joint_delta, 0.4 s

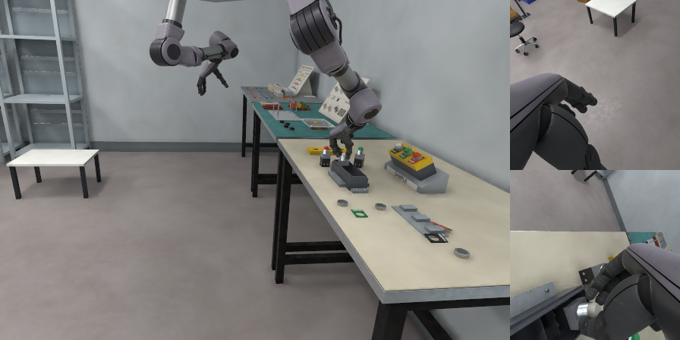R joints -34 37 101 79 -44 -107, 241 -365 876, 35 -6 -93, 18 98 0, 22, tips 15 28 124, 22 63 125, 5 66 125, -12 43 56, -28 40 51. L joints -27 -4 126 -30 -96 123, 251 345 1023, 40 -8 -92, 49 -82 28, 96, tips 15 12 123, 26 -105 124, 5 -106 125, -16 -106 122, -40 -102 103. Torso joints 679. Base. Camera -789 -935 1211, 68 65 -34, 70 -71 4

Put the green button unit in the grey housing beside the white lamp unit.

R500500500500500500520t500490500i501512500m500510500r500498509l501498508 B500500500
